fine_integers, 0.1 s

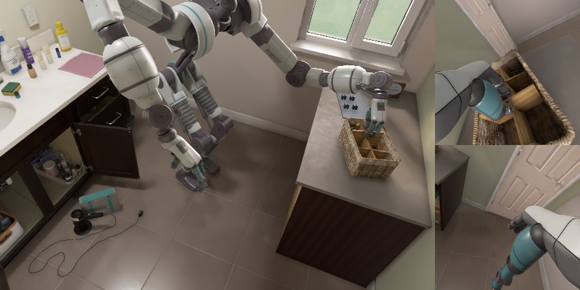R 473 -611 891, 0 0 -100, 100 0 0, 119, tips 21 -14 152, 30 130 154, 6 130 155. L 890 233 794, 4 -3 -100, -59 80 -5, 3, tips 22 -46 153, 30 -68 154, 6 -69 154. Base. Camera 970 -1148 1758, -41 59 -70, 78 62 6
47318,-61117,89136,22210,22214,4,11900,2129,-1360,15190,2994,12960,15360,575,13027,15451,88954,23349,79357,-9747,29606,-631,267,2184,-4567,15304,3032,-6842,15441,622,-6906,15429,0,0,0

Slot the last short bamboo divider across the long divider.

47319,-61119,89138,22210,22213,3,11900,2125,-1353,15192,2996,12954,15362,572,13023,15453,88953,23361,79366,-9749,29604,-629,389,2184,-4467,15304,3005,-6892,15472,628,-6939,15435,0,1,-1
